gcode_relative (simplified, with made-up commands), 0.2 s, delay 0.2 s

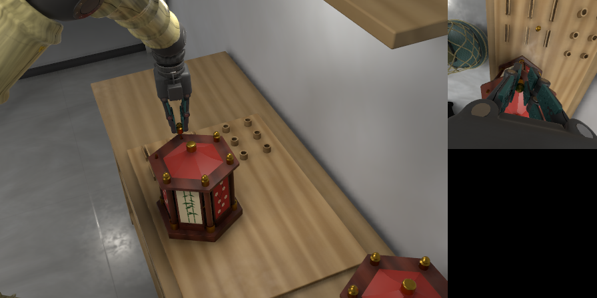R 720 -86 236, 0 0 -100, 92 -40 0, 16. Base. Camera 274 -974 974, 41 64 -65, 81 -58 -5

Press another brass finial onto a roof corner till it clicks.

G91 G1 X-0.4 Y-1.1 Z-5.5 A0.0 B0.0 C0.0 S0.0
